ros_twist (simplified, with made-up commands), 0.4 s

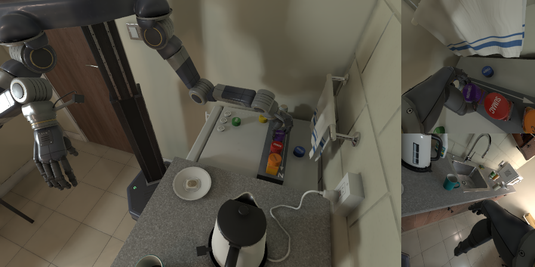R 425 -159 302, 0 0 -100, 100 0 0, 96, tips 15 -12 123, 21 106 124, 4 106 125, -13 107 122, -28 104 102. L 399 600 123, 1 0 -100, 16 -99 1, 52, tips 15 -13 124, 23 -80 125, 7 -80 125, -10 -40 66, -22 -39 59. Base. Camera 910 113 791, -68 18 -71, 32 94 -7

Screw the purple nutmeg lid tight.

right_twist: {linear: {x: 0.001, y: 0.001, z: 0.000}, angular: {x: 0.00, y: 0.00, z: 0.00}}
right_gripper: {position: 0.096}
right_thumb: {thumb_x: 0.000, thumb_y: 0.000, thumb_z: 0.000}
right_index: {index_x: 0.000, index_y: 0.000, index_z: 0.000}
right_middle: {middle_x: 0.000, middle_y: 0.000, middle_z: 0.000}
right_ring: {ring_x: 0.000, ring_y: 0.000, ring_z: 0.000}
right_little: {little_x: 0.000, little_y: 0.000, little_z: 0.000}
left_twist: {linear: {x: 0.000, y: 0.001, z: 0.001}, angular: {x: 0.02, y: 0.00, z: 1.91}}
left_gripper: {position: 0.042}
left_thumb: {thumb_x: 0.001, thumb_y: -0.007, thumb_z: 0.000}
left_index: {index_x: 0.000, index_y: 0.012, index_z: 0.000}
left_middle: {middle_x: 0.000, middle_y: 0.011, middle_z: 0.000}
left_ring: {ring_x: 0.000, ring_y: 0.000, ring_z: 0.000}
left_little: {little_x: 0.000, little_y: 0.000, little_z: 0.000}
cmd_vel: {linear: {x: 0.000, y: 0.000}, angular: {z: 0.000}}
